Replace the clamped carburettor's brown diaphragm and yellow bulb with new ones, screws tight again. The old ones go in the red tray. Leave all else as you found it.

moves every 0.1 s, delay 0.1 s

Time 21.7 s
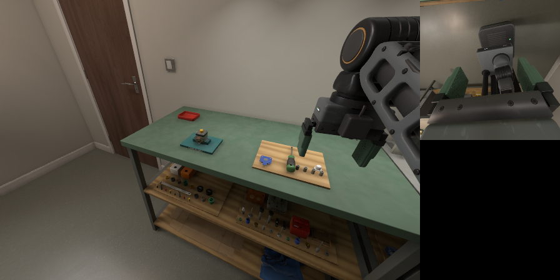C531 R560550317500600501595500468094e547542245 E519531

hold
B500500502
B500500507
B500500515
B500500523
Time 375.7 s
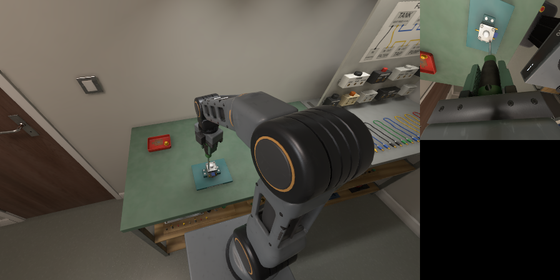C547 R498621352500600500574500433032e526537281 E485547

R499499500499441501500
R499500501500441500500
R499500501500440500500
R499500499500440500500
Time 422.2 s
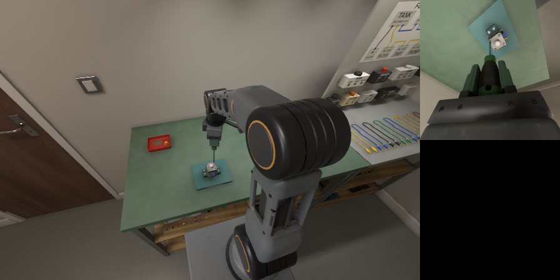C547 R504622363500600500484500401032e525539288 E485547

R500500501500443500500
R500500501500441500500
R500499500500440500500
R499500501500440501500
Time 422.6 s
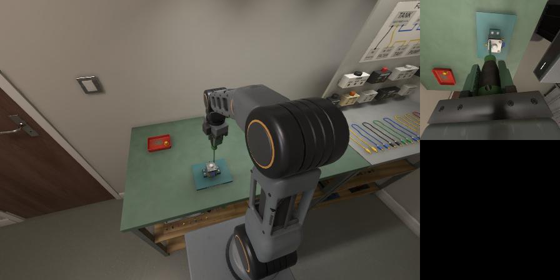C547 R504622363500600500558500418032e525539288 E485547

R499500501500441501500
R499500500500441500500
R499499500500441500500
R499500500500441500500
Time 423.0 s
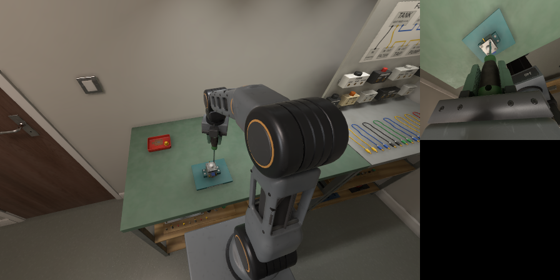C547 R504622363500600500600500493032e525539288 E485547

R499500500500440500500
R499500499500440500500
R499499499500441500500
R499500499500441500500
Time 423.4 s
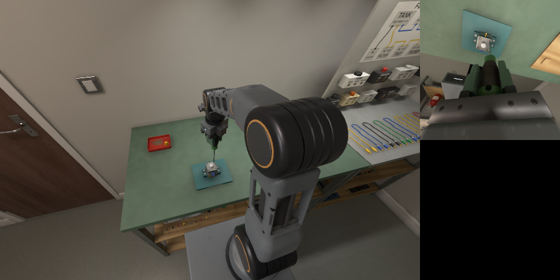C547 R504622363500600500568500573032e525539288 E485547

R500500499500440500500
R500500499500440500500
R501499499500441500500
R501500499500441500500
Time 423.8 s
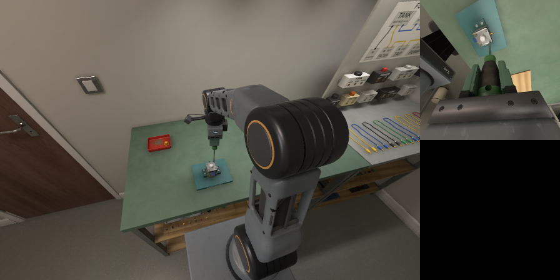C547 R503622363500600500486500599032e525539288 E485547

R501500499500441500500
R501500499500441500500
R501499499500440500500
R501500499500444500500
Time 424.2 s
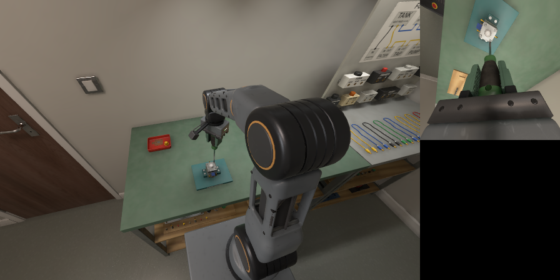C547 R504622362500600500415500552032e525539288 E485547

R500502500499465500500
R500504500
R500504500
R501503500500500500500
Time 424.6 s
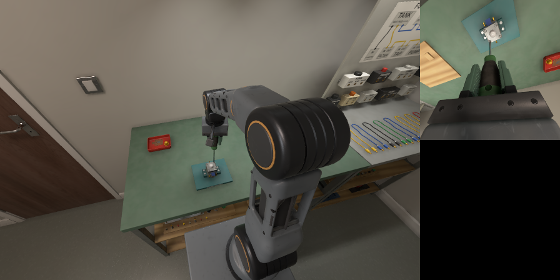C547 R504622362500600500400500501032e525539288 E485547

hold
R500503500
R500504500500505500500
R499504500500525500500
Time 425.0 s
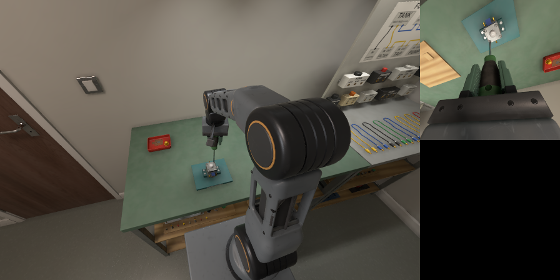C547 R504622362500600500400500501032e525539288 E485547

R499503500500547500500
R499503500499558500500
R499503501499560500500
R499503501499560500500
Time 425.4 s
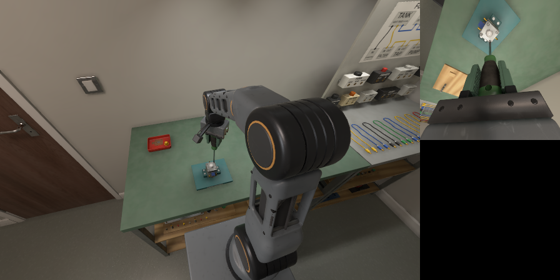C547 R504622362500600501416499555032e525539288 E485547

R499503501500561499500
R499503501500561500500
R500503501500561500500
R500503501500561500500
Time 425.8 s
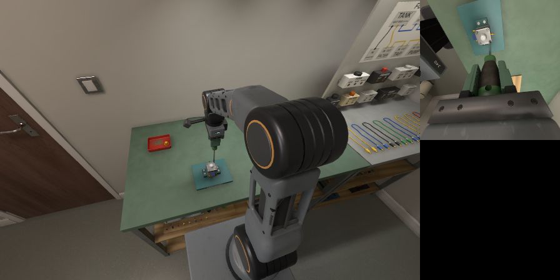C547 R503622363500600501490499599032e525539289 E485547

R501503501500560500500
R501503501500560500500
R501503501499561500500
R501503501500561500500
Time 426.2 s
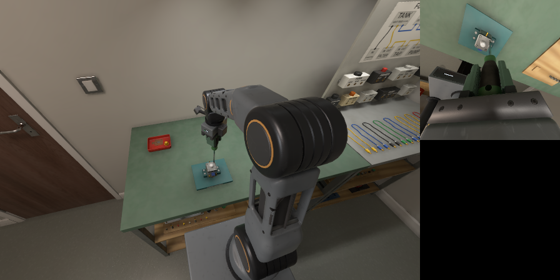C547 R503622363500600501570500571032e525539289 E485547

R501503500500560500500
R501503500500560500500
R501503500500561500500
R501503499500561500500
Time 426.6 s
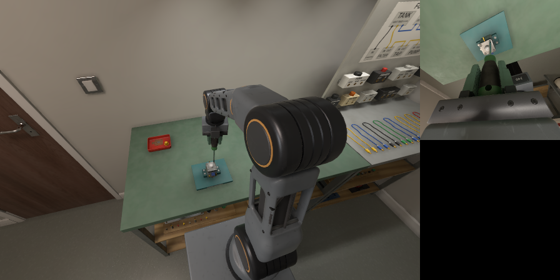C547 R504622364500600500600500490032e525539289 E485547

R501503499500561500500
R501503499500560500500
R501503499500560500500
R500503499500561500500
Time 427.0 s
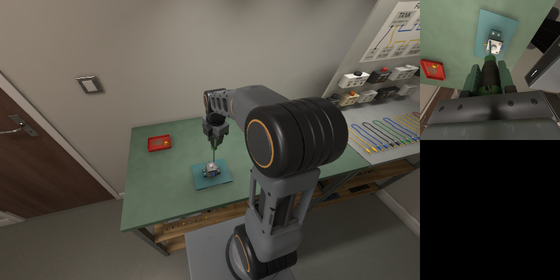C547 R504622363500600500555500417032e525539289 E485547

R500503499500557500500
R500500499499536500500
R500498500500510500500
R500497500500478500500
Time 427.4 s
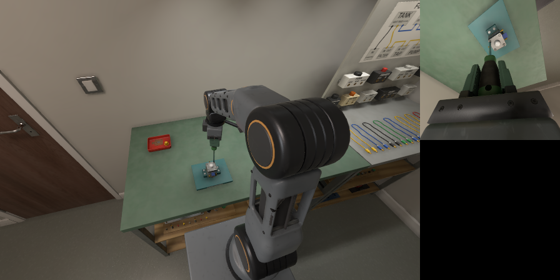C547 R504622363500600500484500401032e525539288 E485547

R500498501500454500500
R500499501499443500500
R499500501499441500500
R499500501500441500500
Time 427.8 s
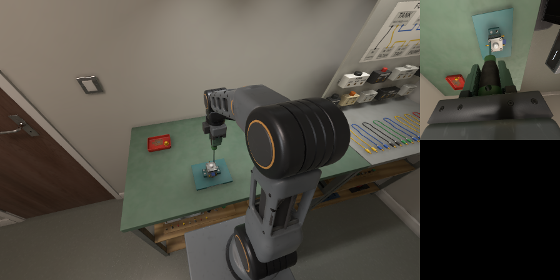C547 R504622363500600500538500408032e525539288 E485547

R499500501500441500500
R499500500500440500500
R499500500500440501500
R499499500500441501500
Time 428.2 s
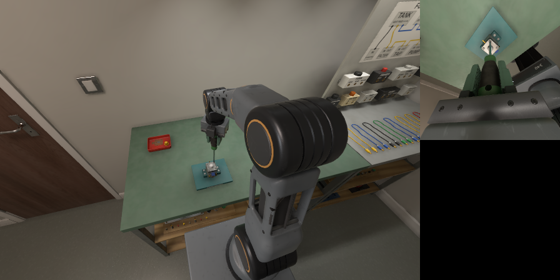C547 R504622363500600500596500472032e525539288 E485547

R499499500500441500500
R499500500500440500500
R499500499500440500500
R500500499500441500500
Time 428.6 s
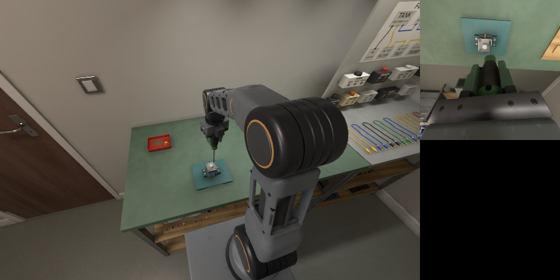C547 R503622363500600500582500557032e525539289 E485547

R500500499500441500500
R500500499500441500500
R500500499500440500500
R500499499500440500500
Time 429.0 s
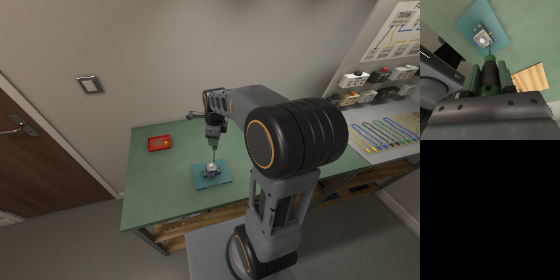C547 R503622363500600500509500600032e525539288 E485547

R500499499500441500500
R501500499500441500500
R501500499500440500500
R501500499500441500500
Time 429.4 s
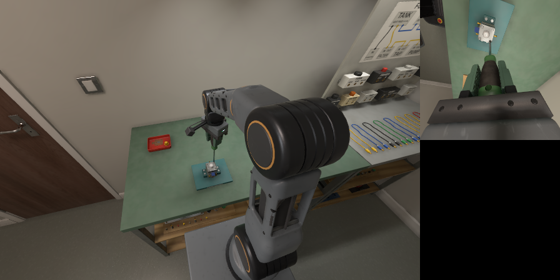C547 R503622362500600500428500569032e525539288 E485547

R501500500500445500500
R501502500500465500500
R500504500500487500500
hold
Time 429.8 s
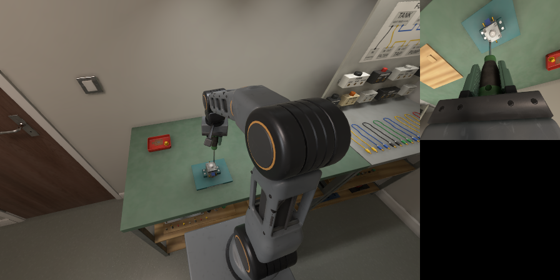C547 R504622362500600500400500503032e525539288 E485547

R500503500499500500500
hold
hold
R500504500500525500500
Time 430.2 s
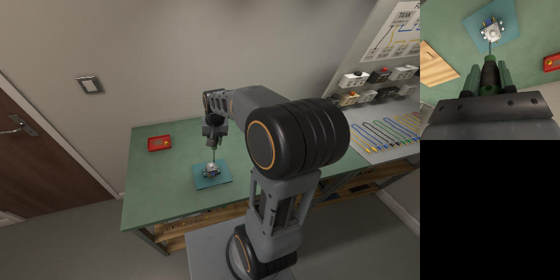C547 R504622362500600500400500500032e525539288 E485547

R499504500500550500500
R499503500500560500500
R499503501499560500500
R499503501499560500500
